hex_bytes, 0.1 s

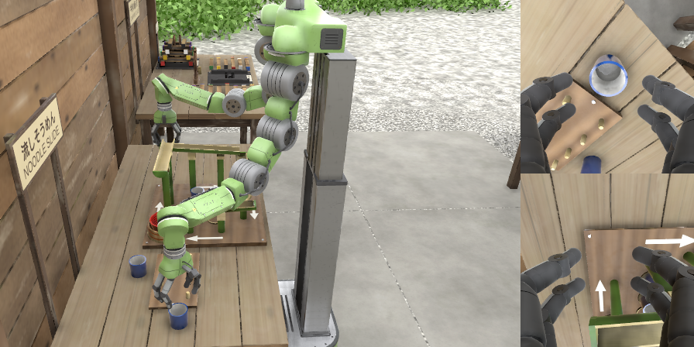R -379 858 1892, 0 100 0, 100 0 8, 52, tips 18 -34 146, 18 34 147, -18 34 147, -18 -34 147. L -212 970 1067, 0 100 0, -71 1 -71, 71, tips 18 43 146, 18 -44 146, -18 -43 146, -18 43 146. Base. Camera 1086, 1 47 88, 100 -3 0

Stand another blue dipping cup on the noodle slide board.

8008008008008008009798008008008008008008008008008008008007F48088AF8008008007AE8008398008007AE8008007A180080085E800800800800
